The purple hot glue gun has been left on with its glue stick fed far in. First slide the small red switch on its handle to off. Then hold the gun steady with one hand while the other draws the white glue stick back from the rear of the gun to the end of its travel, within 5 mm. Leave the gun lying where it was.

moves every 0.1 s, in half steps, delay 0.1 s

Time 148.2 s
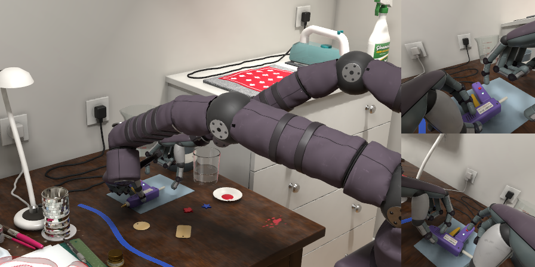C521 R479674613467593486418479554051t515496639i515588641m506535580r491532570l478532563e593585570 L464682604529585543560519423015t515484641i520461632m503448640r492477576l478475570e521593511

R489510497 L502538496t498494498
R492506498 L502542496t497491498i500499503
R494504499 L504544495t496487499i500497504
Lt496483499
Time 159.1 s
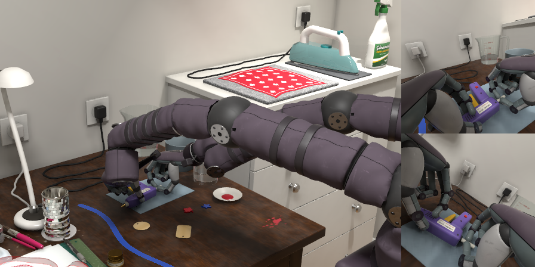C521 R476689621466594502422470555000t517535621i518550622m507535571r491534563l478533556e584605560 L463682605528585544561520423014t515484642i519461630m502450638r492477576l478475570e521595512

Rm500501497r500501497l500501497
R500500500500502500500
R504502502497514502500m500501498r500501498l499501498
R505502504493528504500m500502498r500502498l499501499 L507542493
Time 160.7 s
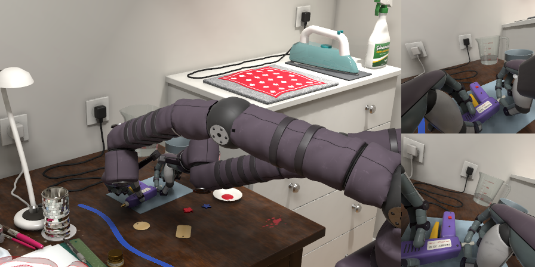C521 R476688622462592513472475593000t514533621i518548623m507538565r491537557l477535552e581623542 L463682605529585545561520423014t515483642i520460630m502448638r492477576l478475570e521595511

R520502525
R521502527 L497542480
L497542480
hold
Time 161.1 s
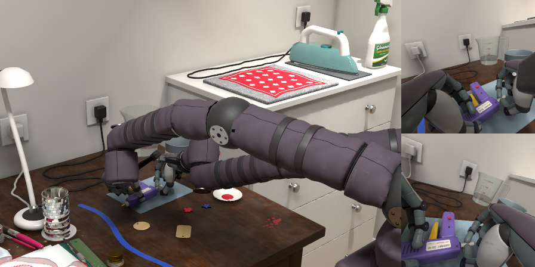C521 R476688622462591513472475593000t514532621i518547623m507538565r491537557l477535552e581624542 L464682605529585545560520423014t515483642i520460631m502448639r492477576l478475570e521595511

R520502525
R520502525501504497500
R520502525
R519502526
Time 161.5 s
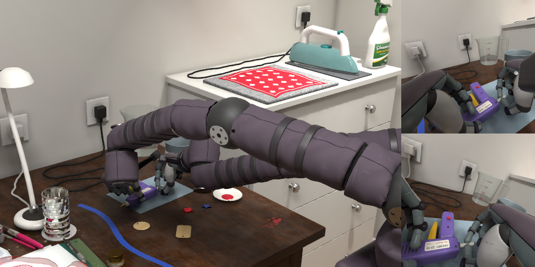C521 R477688622462592513473475593000t514532621i518547623m507538565r491537557l477535552e581623542 L464682605529584545560520423014t515483642i520460631m502448639r492477576l478475570e521595511

R519502526
R519502526
R520502525
R520502525
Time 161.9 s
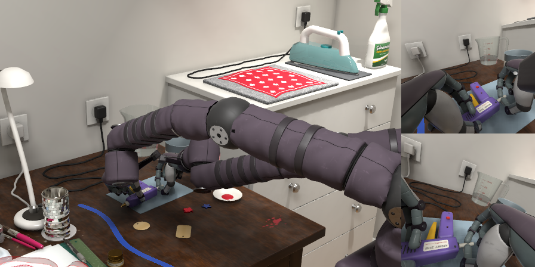C521 R477688623462592514473475593000t513532621i518547623m507538565r491537557l477535552e581624542 L464682605529584545560520423014t515483642i520460631m502448639r492477576l478475570e521595511

R520502525
R520502525
R520502525502504499500
R520502525
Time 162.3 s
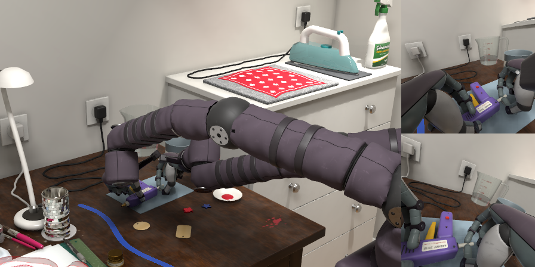C521 R477688623462592514473475593000t513532621i518547623m507538565r491537557l477535552e581623542 L464682605529584545560520423014t515483642i520460631m502448639r492477576l478475570e521595511

R519502526 L496542479
R519502526
R519502526
R520502525499502498500
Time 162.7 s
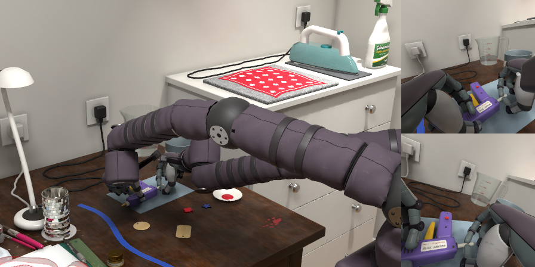C521 R478688624463592515473474593000t513532621i518547623m507538565r491537557l477535552e581624541 L464682605529584545560520423014t515482642i520460631m502448639r492477576l478475570e521595511

hold
hold
hold
hold
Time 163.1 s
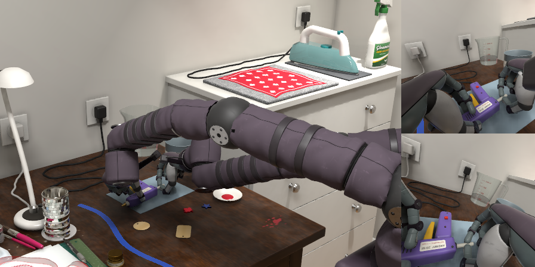C521 R478688624463592515472474592000t513532621i518547623m507538565r491537557l477535552e581623541 L464682605529584545560520423014t515482642i520460631m502448639r492477576l478475570e521595511

hold
R519502523
R519502523501504497500
R520502525
hold
R520502525
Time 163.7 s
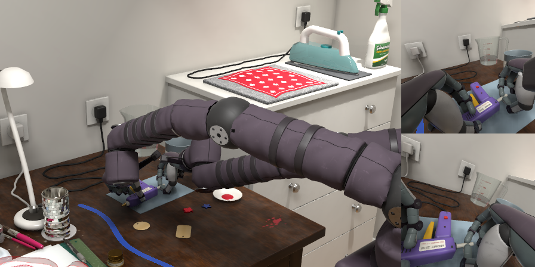C521 R478688624463592515472474592000t513532621i518547623m507538565r491537557l477535552e581623541 L464682605529584545560520423014t515482642i520460631m502447639r492477576l478475570e521595511

R520502525
R520502525
R519502526
R521502527
hold
R521502527
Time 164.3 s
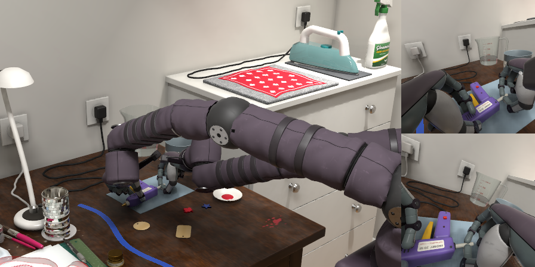C521 R478688625463592515472474592000t514532621i518547623m507538565r491537557l477535552e581623542 L464682605529584545560520423014t515482642i520459631m502447639r492477576l478475570e521595511

R520502525501504497500
R520502525
R520502525
R521502527
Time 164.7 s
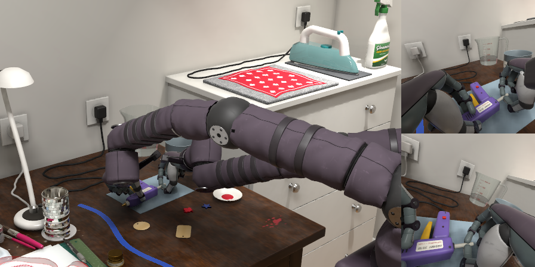C521 R479688625464592516472473592000t514532621i518547623m507538565r491537557l477535552e581623541 L464682605529584545560520423014t515482642i520459631m502447639r492477576l478475570e521595511

hold
hold
R521502527
hold
